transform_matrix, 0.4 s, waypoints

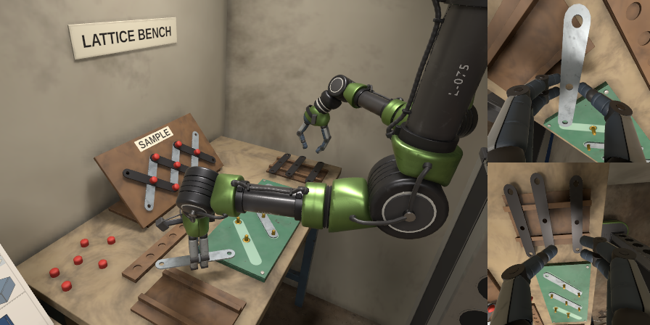R 371 -370 119, -1 0 -100, -100 -2 1, 34, tips 0 -26 145, 12 25 146, -12 25 146. L 456 239 50, -2 3 -100, 69 -72 -4, 23, tips 0 21 145, 12 -19 147, -12 -19 147. Base. Camera 119 702 613, 39 -79 -47, -88 -46 5
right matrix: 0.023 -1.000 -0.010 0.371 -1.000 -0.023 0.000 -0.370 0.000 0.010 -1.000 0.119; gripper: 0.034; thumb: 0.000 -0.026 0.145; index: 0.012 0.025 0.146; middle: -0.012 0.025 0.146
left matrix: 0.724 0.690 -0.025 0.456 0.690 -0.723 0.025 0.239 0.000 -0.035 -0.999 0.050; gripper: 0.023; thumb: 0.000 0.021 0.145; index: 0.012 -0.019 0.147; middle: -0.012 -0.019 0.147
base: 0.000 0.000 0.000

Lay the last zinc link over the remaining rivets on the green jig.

right matrix: 0.023 -1.000 -0.010 0.371 -1.000 -0.023 -0.001 -0.370 0.001 0.010 -1.000 0.119
left matrix: 0.991 0.130 -0.009 0.435 0.131 -0.991 0.026 0.173 -0.005 -0.027 -1.000 0.050; gripper: 0.008; thumb: 0.000 0.013 0.142; index: 0.012 -0.012 0.144; middle: -0.012 -0.012 0.144
